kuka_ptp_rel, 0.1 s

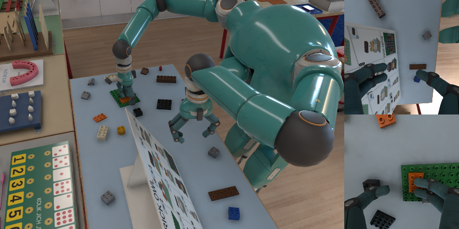R joints 77 73 -77 102 87 -67 125, 463 -286 27, -2 8 -100, 19 -98 -8, 46, tips 0 -31 129, 12 32 133, -12 32 134. L joints 102 71 -74 132 -81 84 -104, 353 161 201, 0 0 -100, -99 13 0, 56, tips 0 37 134, 12 -36 136, -12 -36 136. Torso joints 450. Base. Camera 619 707 804, -26 -71 -65, -95 32 3

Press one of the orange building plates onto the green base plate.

R: PTP_REL {A1 -0.02, A2 -0.08, A3 -0.01, A4 -0.13, A5 0.03, A6 -0.01, A7 -0.07}
R: GRIP(44.3)
R: SET_index({index_x 0.0, index_y -1.2, index_z -2.1})
R: SET_middle({middle_x 0.0, middle_y -2.2, middle_z -2.7})
L: PTP_REL {A1 -0.04, A2 -0.04, A3 -0.03, A4 -0.10, A5 -0.02, A6 -0.01, A7 -0.07}
L: GRIP(56.4)
